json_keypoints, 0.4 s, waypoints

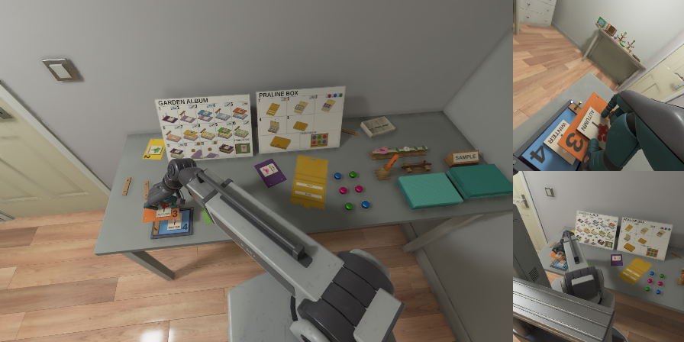R 440 451 81, -3 0 -100, -3 100 1, 20, tips 17 20 106, 16 78 105, 7 33 70, -8 29 64, -17 31 56. Base. Camera 25 164 864, 57 -7 -82, -12 -99 0
{"arm": {"points": [443.7, 450.9, 200.8, 440.8, 431.3, 80.7, 439.5, 471.5, 80.9], "thumb": [17.3, 20.0, 106.1], "index": [16.3, 77.6, 105.2], "middle": [6.6, 32.7, 69.9], "ring": [-7.8, 28.8, 64.3], "little": [-17.1, 30.6, 56.4]}, "base": [0.0, 0.0, 0.000]}

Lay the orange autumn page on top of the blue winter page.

{"arm": {"points": [444.0, 427.0, 189.1, 439.4, 414.2, 69.2, 439.5, 439.1, 69.2], "thumb": [16.5, 28.7, 104.0], "index": [17.4, 67.4, 102.0], "middle": [6.6, 32.3, 70.2], "ring": [-8.1, 28.6, 63.7], "little": [-16.5, 30.6, 57.3]}, "base": [0.1, -0.1, 0.000]}
